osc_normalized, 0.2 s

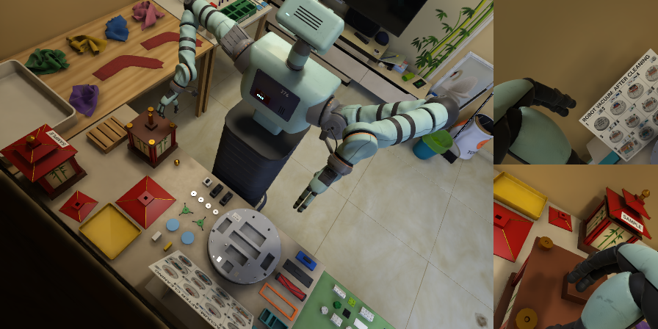R 221 -365 260, 5 16 -99, 95 -32 0, 48, tips 13 9 105, 20 69 105, 6 70 105. L 364 293 641, 1 0 -100, -100 -1 -1, 81, tips 13 10 103, 18 -89 104, 3 -90 105. Base. Camera 816 235 1320, -51 -15 -85, -59 77 22

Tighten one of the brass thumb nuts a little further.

[0.005, -0.128, 0.141, 0.210, -0.049, 0.182, -0.19, 0.000, 0.000, 0.000, 0.000, 0.000, 0.000, 0.000, 0.000, 0.000, 0.000, -0.003, 0.001, 0.000, 0.000, 0.000, -1.00, 0.000, 0.000, 0.000, 0.000, 0.000, 0.000, 0.000, 0.000, 0.000, 0.000, 0.000, 0.000]
